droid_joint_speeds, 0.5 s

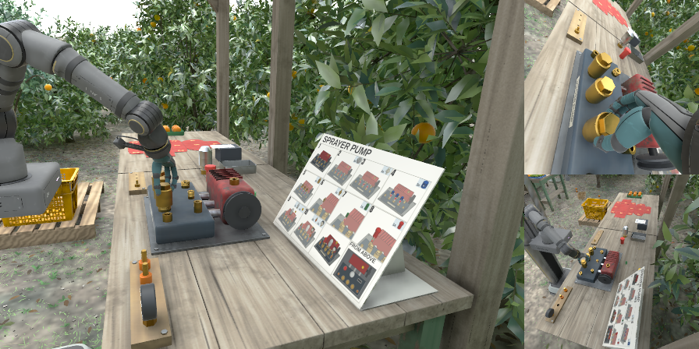R joints 55 39 27 91 18 52 -96, 474 -175 119, -7 -8 -99, 61 79 -11, 37, tips 13 12 105, 20 62 105, 4 61 105. Torso joints 588. Base. Camera 396 -1092 412, 35 90 -27, 93 -36 3

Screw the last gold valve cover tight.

[-1.08, -0.45, -1.00, 0.57, -0.08, -0.97, 2.15, 0.73, 0.000, 0.000, 0.000, 0.000, 0.000, 0.000, 0.000, 0.000, 0.000, 0.000, 0.000, 0.000, 0.000]
